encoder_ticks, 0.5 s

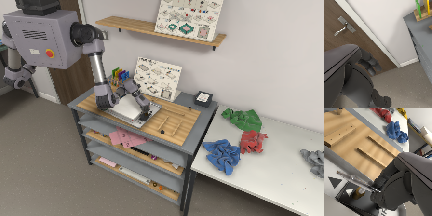R joints -28 15 104 -20 -91 116, 196 -455 83, 0 0 -100, -31 -95 -1, 2, tips 14 35 124, 21 52 126, 5 52 125, -12 43 56, -28 40 51. L joints -13 22 131 15 -84 14, 380 330 251, -9 0 -100, -100 0 9, 57, tips 15 -11 124, 24 -82 125, 5 -83 126, -11 -40 66, -27 -38 60. Torso joints 737. Base. Camera -936 -788 1019, 78 14 -61, 20 -98 2
1727,2219,3230,1819,1018,3369,2,14,35,124,21,52,126,5,52,125,-12,43,56,-28,40,51,1898,2296,3540,2222,1090,2207,57,15,-11,124,24,-82,125,5,-83,126,-11,-40,66,-27,-38,60,737,0,0,2048

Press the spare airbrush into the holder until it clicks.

1739,2220,3223,1830,998,3391,0,20,66,110,19,30,115,5,43,120,-12,43,56,-28,40,51,1898,2294,3540,2222,1090,2207,57,15,-10,124,24,-82,125,5,-83,126,-11,-40,66,-27,-38,60,737,0,0,2048
